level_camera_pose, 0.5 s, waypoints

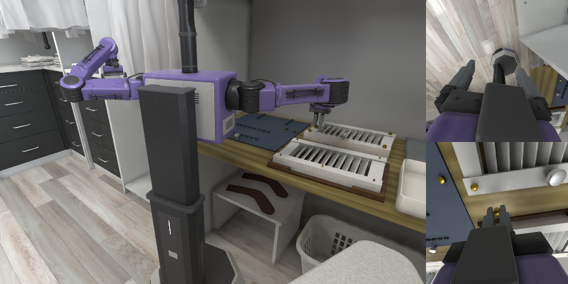R 536 426 1159, 0 100 0, 80 0 -61, 16. L -523 239 1273, 0 100 0, 92 0 39, 94. Base. Camera 528, -1 40 92, 100 2 0
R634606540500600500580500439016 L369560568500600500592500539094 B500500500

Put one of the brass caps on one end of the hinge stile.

R660605492500600500580500439000
